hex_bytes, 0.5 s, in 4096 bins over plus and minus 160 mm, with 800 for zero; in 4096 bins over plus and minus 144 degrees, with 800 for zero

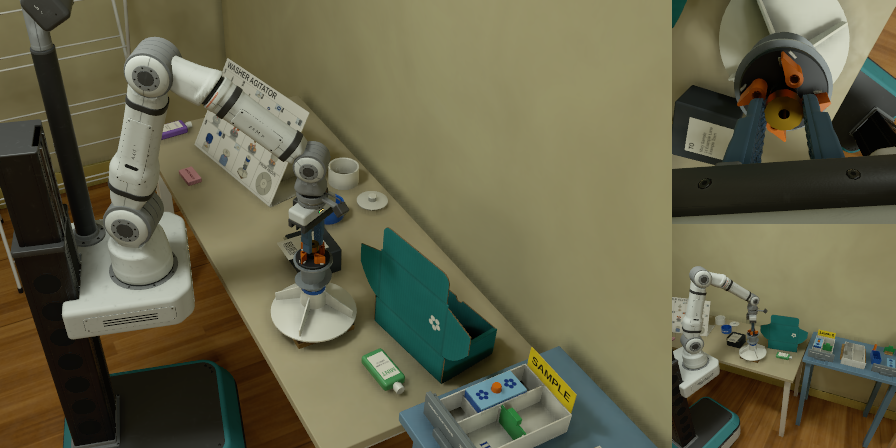R -42 1163 1383, 0 100 0, -62 0 -78, 29. Base. Camera 1409, 1 62 78, 100 -1 0

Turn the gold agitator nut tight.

7F7801803802802B87D71800800800
